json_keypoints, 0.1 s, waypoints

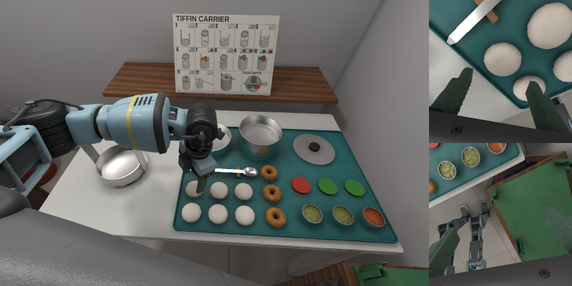R 368 -342 318, 0 -1 -100, 0 -100 1, 110. L 432 158 78, -15 13 -98, -64 -77 0, 68. Base. Head 16 49. Camera 178 21 572, 63 18 -76, 27 -96 0
{"right": {"points": [367.4, -341.2, 437.7, 367.5, -276.9, 317.3, 367.6, -406.9, 318.0]}, "left": {"points": [450.8, 142.6, 195.0, 404.2, 124.7, 77.4, 460.7, 192.1, 77.6]}, "base": [0.0, 0.0, 0.000], "head": [0.275, 0.863]}

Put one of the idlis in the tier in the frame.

{"right": {"points": [367.6, -341.2, 438.2, 367.6, -276.2, 318.2, 367.5, -406.2, 318.2]}, "left": {"points": [450.7, 142.8, 165.1, 404.2, 124.7, 47.4, 460.7, 192.1, 47.6]}, "base": [0.0, -0.2, 0.000], "head": [0.262, 0.862]}
